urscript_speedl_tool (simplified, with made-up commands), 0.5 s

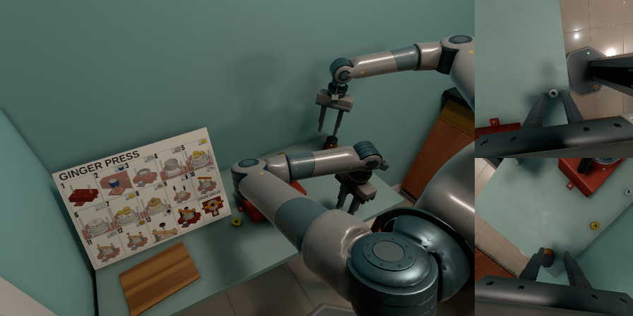R 342 696 898, 0 100 0, -86 0 51, 50. L 344 805 577, 0 100 0, 42 0 -91, 39. Base. Camera 841, -3 68 73, 100 4 0

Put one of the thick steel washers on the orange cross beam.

right: speedl(in_tool([0.000, 0.000, 0.000, 0.00, 0.00, 0.00]), a=5)
right: rq_move(156)
left: speedl(in_tool([0.000, -0.001, 0.032, 0.00, 0.00, 0.00]), a=5)
left: rq_move(178)
set_base([0.000, 0.000, 0.000])
